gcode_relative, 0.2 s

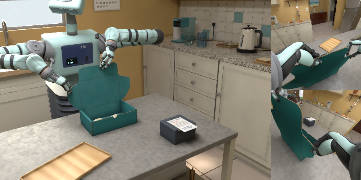R 403 -164 189, -13 46 -88, 95 31 2, 0, tips 13 33 104, 18 45 106, 3 43 104. L 399 16 280, -2 -61 -79, -100 0 3, 0, tips 13 -30 104, 20 -40 105, 4 -42 105. Base. Camera 1549 -487 605, -80 49 -34, 53 85 -3

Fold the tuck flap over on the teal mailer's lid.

T1 G91 G1 X0.1 Y1.1 Z-0.4
T2 G91 G1 X0.8 Y0.2 Z0.2
